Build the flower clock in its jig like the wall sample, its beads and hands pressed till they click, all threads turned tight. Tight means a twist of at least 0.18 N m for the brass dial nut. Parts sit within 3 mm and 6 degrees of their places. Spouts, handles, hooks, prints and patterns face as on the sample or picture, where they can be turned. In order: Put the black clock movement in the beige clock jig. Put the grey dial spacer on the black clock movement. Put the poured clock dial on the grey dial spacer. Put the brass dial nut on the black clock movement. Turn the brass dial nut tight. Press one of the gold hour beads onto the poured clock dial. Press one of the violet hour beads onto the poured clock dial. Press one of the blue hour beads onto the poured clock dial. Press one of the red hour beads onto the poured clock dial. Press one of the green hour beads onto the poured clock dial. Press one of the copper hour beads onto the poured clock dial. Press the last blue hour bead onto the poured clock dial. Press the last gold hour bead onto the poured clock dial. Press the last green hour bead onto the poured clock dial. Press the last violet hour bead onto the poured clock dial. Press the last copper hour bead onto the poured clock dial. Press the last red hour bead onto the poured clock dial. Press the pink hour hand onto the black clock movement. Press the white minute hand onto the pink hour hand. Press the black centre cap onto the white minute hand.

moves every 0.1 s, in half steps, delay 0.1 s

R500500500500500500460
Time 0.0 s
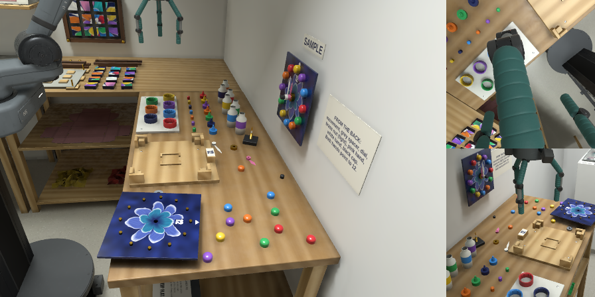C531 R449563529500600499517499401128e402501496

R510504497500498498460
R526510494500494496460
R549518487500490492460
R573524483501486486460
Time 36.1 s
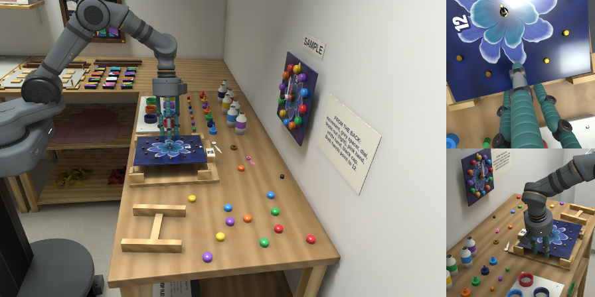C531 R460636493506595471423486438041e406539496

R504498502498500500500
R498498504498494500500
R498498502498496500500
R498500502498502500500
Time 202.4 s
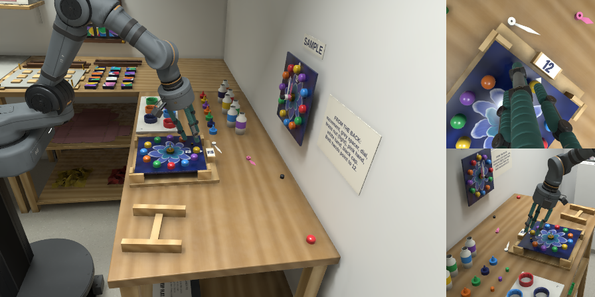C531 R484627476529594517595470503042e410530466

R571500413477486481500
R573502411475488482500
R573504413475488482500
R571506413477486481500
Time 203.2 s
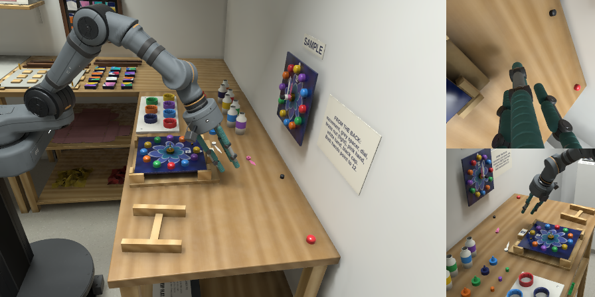C531 R515630439551586493582455536042e425539454

R571510413477486479500
R571510413475486482500
R573510413475488482500
R573510413477488479500
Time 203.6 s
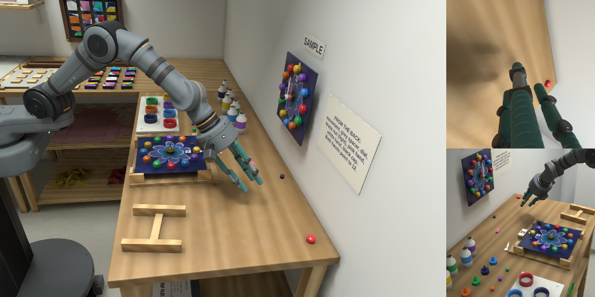C531 R531632420563577485571452552042e433547446

R571510415477486479500
R569512414477486481500
R569510418477486481500
R567508422477488481500
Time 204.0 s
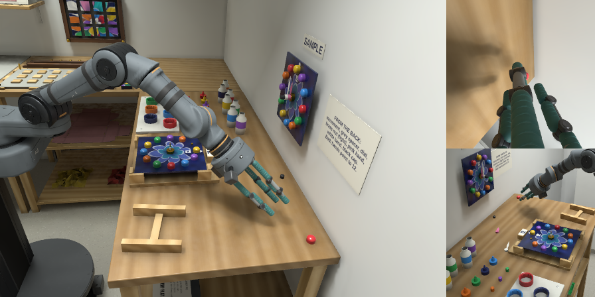C531 R546634402574565480559454566042e441557433

R560510430479488483500
R541512453487492487500
R520516475494496492500
R510510493
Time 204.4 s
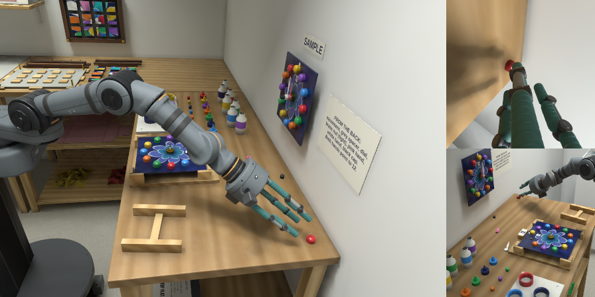C531 R557637389581554478550457576042e446569421

R504504498
R502502498500500498500
hold
hold
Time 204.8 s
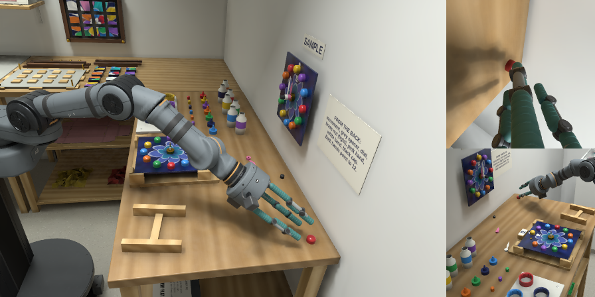C531 R558638388582553477549458576042e447572420

hold
R510506497500500500496
R522512497500500498500
R532520496
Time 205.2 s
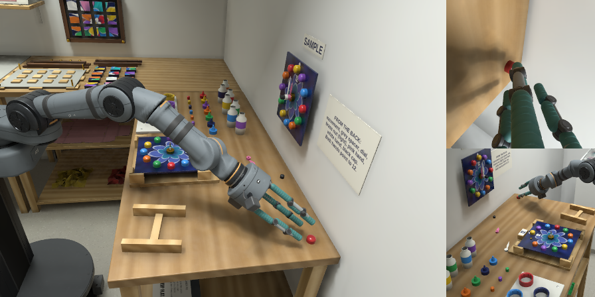C531 R559638388582553477548458577041e447573420

R534524496500500498500
R526522496
R516518499
hold
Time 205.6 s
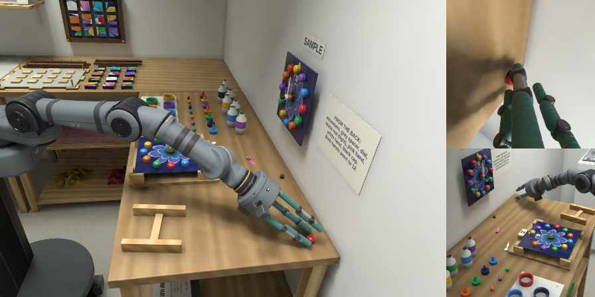C531 R565643388582552477548457576038e450586419

R502504500
hold
R502502500
hold
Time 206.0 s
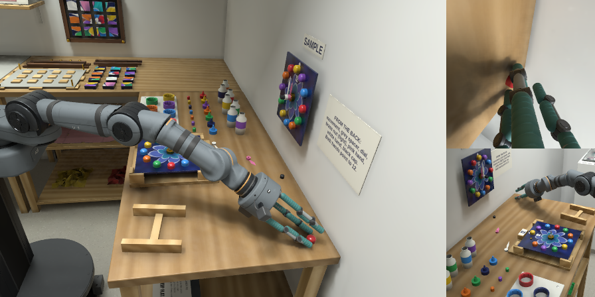C531 R566644388582552477548457577038e450589419

R500502500500500500489
hold
hold
hold
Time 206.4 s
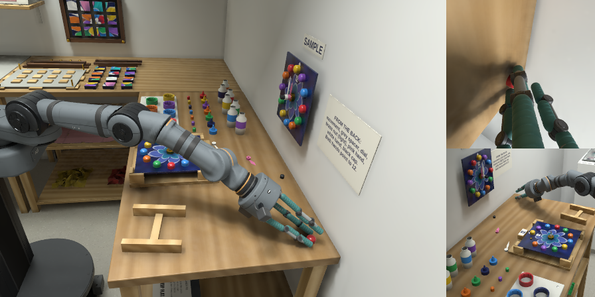C531 R566644388582552477548457577029e450589419

R500500500500500500496
hold
hold
hold
R500480500500500500490
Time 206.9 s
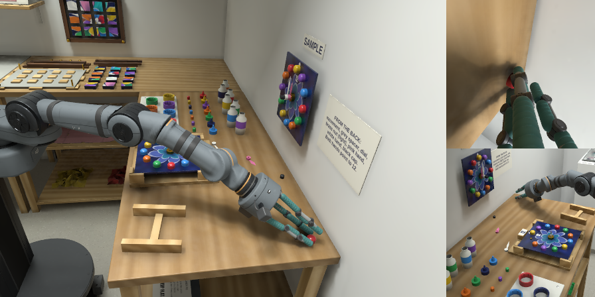C531 R566644388582552477548457577028e450589419

R498464504
R483462519500498500500
R466472538
R453478553500498500500
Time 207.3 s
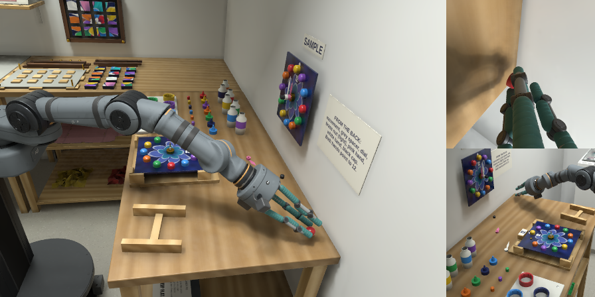C531 R564638390583551478547457577028e450582420

R440484568
R431488574500498502500e471416552
R427488581498498502500
R429488579500498502500
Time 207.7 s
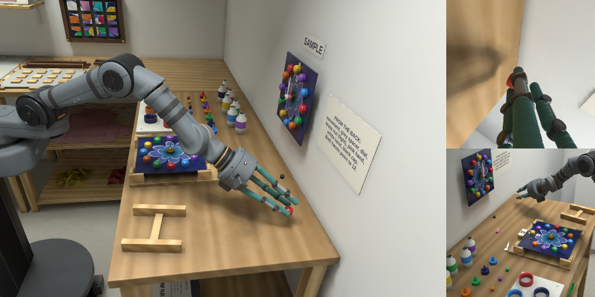C531 R550634405584551480545457578027e444562430

R429490583500498502500
R429490581500498502500
R429490579
R431488578500502502500
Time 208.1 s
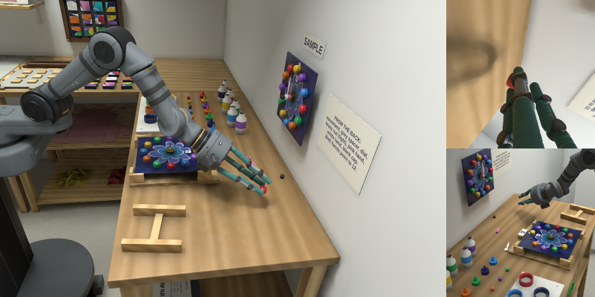C531 R534631423584551481544457579027e437549442

R431488580500506500500
R429490581500508500500
R427490581500508502500
R429490581500508502500
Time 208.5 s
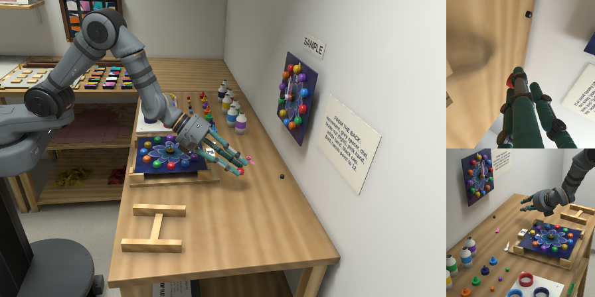C531 R519629440583551479547457577027e428541456

R429490581498508500500
R429490581498506500500
R429492581500506502500
R429496581500508502500
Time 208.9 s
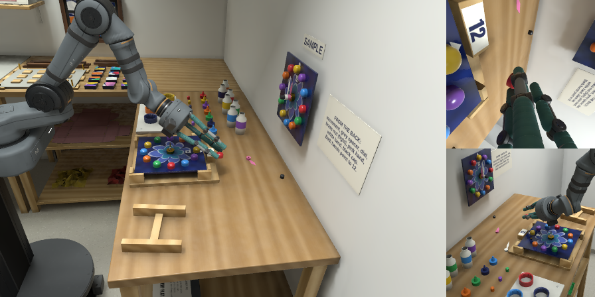C531 R503626457582551475550457575027e418536471

R427500583500508500500
R431502582500508500500
R435502576500508500500
R446506562500506500500
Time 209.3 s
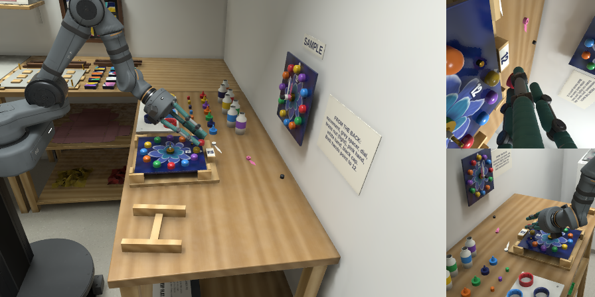C531 R487626474581551471554457573027e407534487

R464512540
R485518519
R496514506
hold
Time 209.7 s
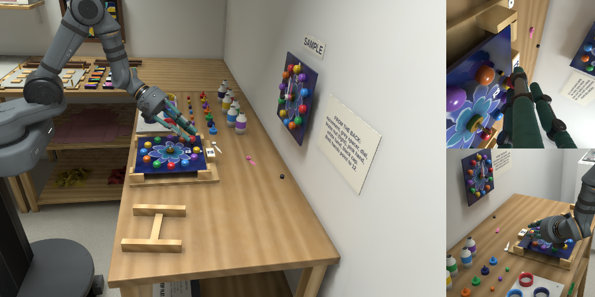C531 R481628481580551469555457571027e403535496

hold
R500500500
hold
hold
R500510502
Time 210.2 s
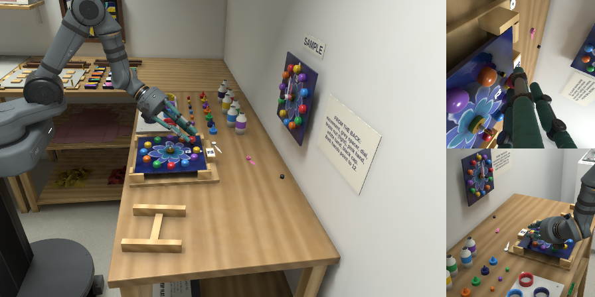C531 R481629481580551469555457572027e403535496

R500518504
R500520504
R500516500
hold
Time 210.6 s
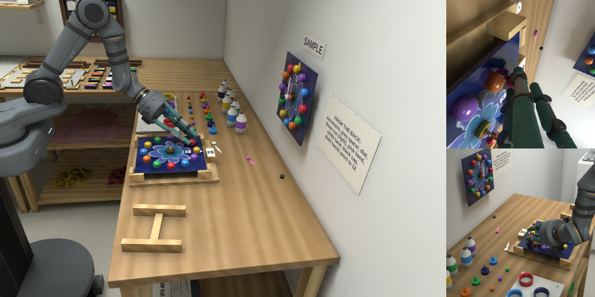C531 R481632482580551469555457572027e406537498

hold
hold
hold
R500506500
R502514500
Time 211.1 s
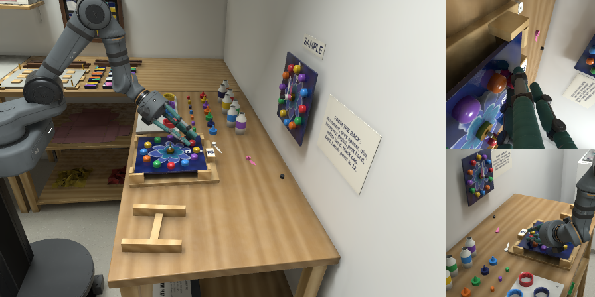C531 R481633482580551469555457572027e407538498

R502516500
R502520500
R502524500
R502524500
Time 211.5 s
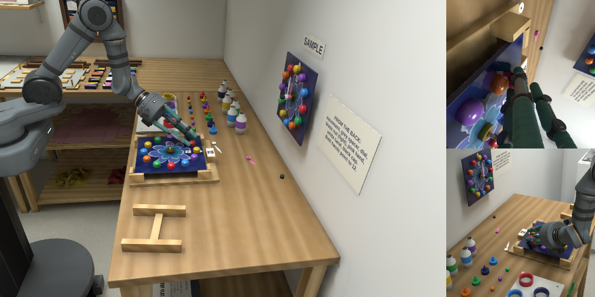C531 R481633482581550469554456572027e408540499

hold
hold
R502518500
R500510500
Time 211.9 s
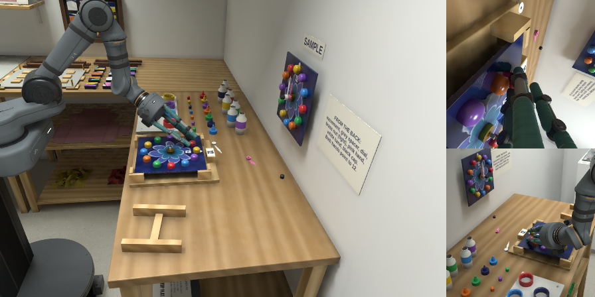C531 R481633482581549469554456572027e409540499

R500502500
R500496500
R500494500
hold
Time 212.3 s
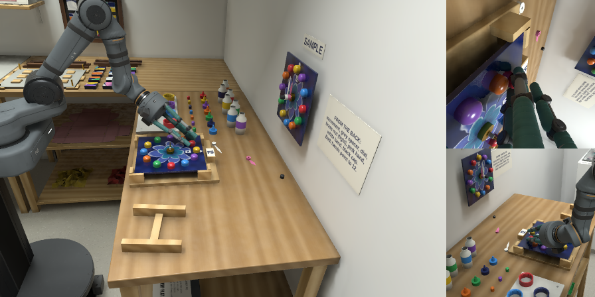C531 R481633482580552469555457571027e407539498

hold
hold
R500500500
R500504500498500500510
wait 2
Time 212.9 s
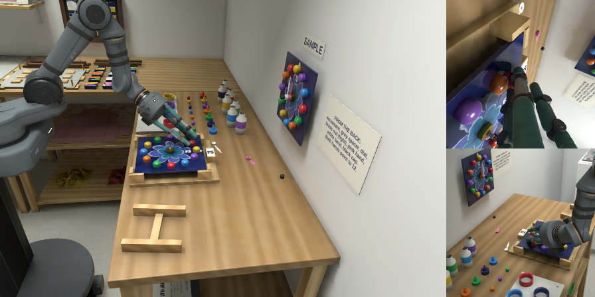C531 R481633482580552469555457571028e407538498

hold
R500500500500500500493
R500488500500500500496
R500472500
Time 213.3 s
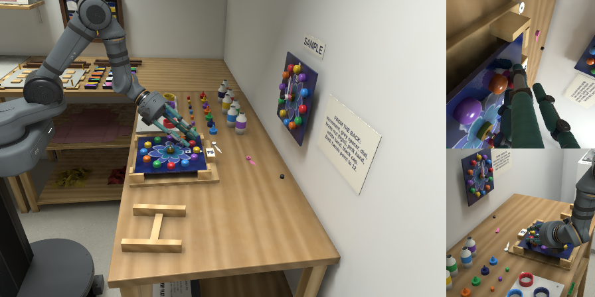C531 R481633482580551469555457572036e407539498

R500456500
R500446500
R500452500
R500468500
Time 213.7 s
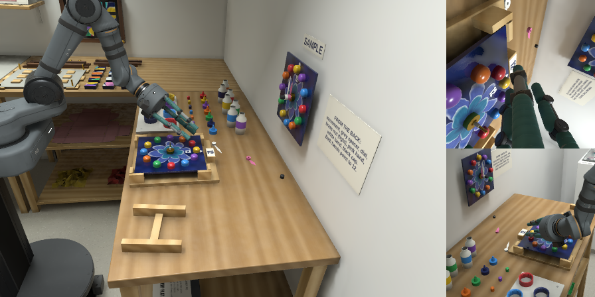C531 R481624482580551469555457572033e400533495

R500484502
hold
hold
hold
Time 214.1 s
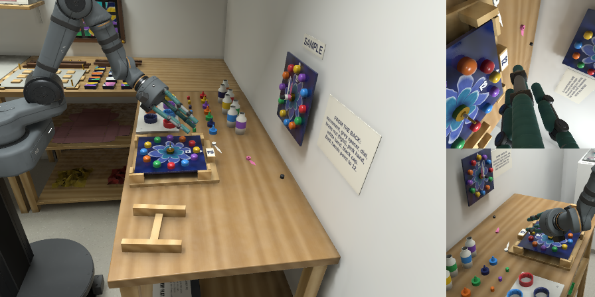C531 R481620482580551469555457572033e396530493

R502502500502500500500
R504502502504500500500
R515504509508500500500
R527508522516502499500
